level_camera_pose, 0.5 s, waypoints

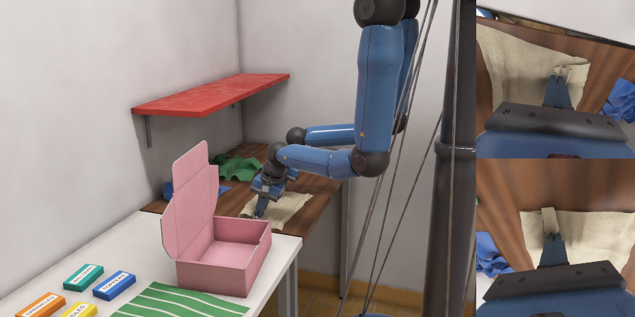R 117 626 1518, -29 95 13, 86 32 -40, 2. L 41 626 1352, -29 95 14, -86 -32 40, 2. Base. Camera 642, -1 31 95, 100 5 0
R529657629471595513586532460002 L510657588471595514414468540002 B500500500

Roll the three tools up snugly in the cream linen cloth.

R529657630484598507589517458003 L510657588485599507411483542000
